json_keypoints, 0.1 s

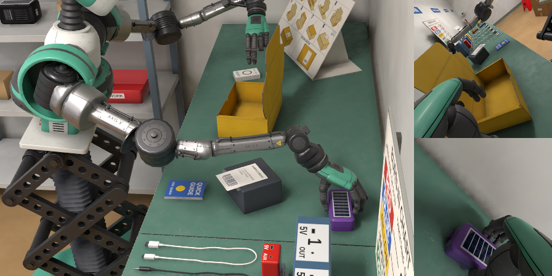R 744 -349 28, 1 -12 -99, 100 -7 2, 53, tips 16 13 124, 21 80 125, 4 81 125, -12 80 121, -27 77 109. L 552 291 153, -2 -20 -98, 6 98 -20, 70, tips 15 -4 124, 24 -89 125, 7 -89 125, -10 -40 66, -22 -39 60. Base. Camera 525 -1534 982, -7 85 -53, 100 3 -8
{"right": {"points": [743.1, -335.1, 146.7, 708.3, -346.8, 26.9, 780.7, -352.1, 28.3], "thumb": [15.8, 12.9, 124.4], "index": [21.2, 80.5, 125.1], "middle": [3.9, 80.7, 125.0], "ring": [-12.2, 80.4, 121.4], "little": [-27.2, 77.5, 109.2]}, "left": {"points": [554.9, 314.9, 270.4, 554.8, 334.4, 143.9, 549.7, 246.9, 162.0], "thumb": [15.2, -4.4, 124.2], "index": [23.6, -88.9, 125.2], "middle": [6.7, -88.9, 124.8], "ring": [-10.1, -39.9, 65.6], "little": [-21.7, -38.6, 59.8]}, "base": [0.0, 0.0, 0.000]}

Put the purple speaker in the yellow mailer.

{"right": {"points": [740.2, -333.4, 157.7, 712.7, -345.5, 38.0, 770.5, -349.8, 39.2], "thumb": [16.3, 35.3, 120.4], "index": [21.0, 66.9, 123.3], "middle": [4.1, 73.4, 123.9], "ring": [-11.8, 76.0, 120.8], "little": [-27.1, 77.3, 109.2]}, "left": {"points": [554.8, 314.9, 270.5, 554.8, 334.6, 143.9, 549.6, 246.8, 162.0], "thumb": [15.3, -4.3, 124.2], "index": [23.6, -88.6, 125.1], "middle": [6.7, -88.6, 124.8], "ring": [-10.1, -40.0, 65.7], "little": [-21.4, -38.6, 59.9]}}
